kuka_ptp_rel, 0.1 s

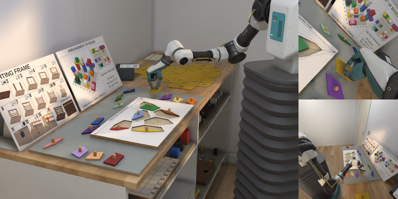R joints -5 44 103 19 -66 43, 427 -483 934, 0 0 -100, 87 -50 0, 2, tips 15 33 124, 17 56 126, 7 43 67, -10 40 60, -21 39 54. Torso joints 452. Base. Camera 1011 1347 1567, -27 -90 -34, -96 29 0

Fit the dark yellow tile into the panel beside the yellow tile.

PTP_REL {A1 1.63, A2 -2.42, A3 1.26, A4 0.67, A5 -1.59, A6 -5.41}
GRIP(0.5)
SET_ring({ring_x 0.1, ring_y 0.9, ring_z -0.2})
